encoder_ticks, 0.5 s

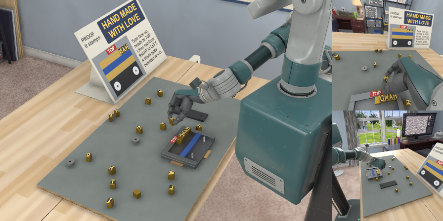R joints 95 55 -119 134 -159 56 -53, 473 -60 90, 15 46 -87, 98 -19 7, 6, tips 15 32 124, 16 61 125, 7 44 65, -10 41 58, -22 41 52. Torso joints 750. Camera -283 707 885, 59 -57 -58, -70 -72 0
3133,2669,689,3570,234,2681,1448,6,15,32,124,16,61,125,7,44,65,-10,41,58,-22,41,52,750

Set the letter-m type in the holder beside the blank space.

3013,2719,752,3568,249,2461,1165,0,15,39,123,16,54,124,7,44,65,-10,41,58,-21,41,52,749
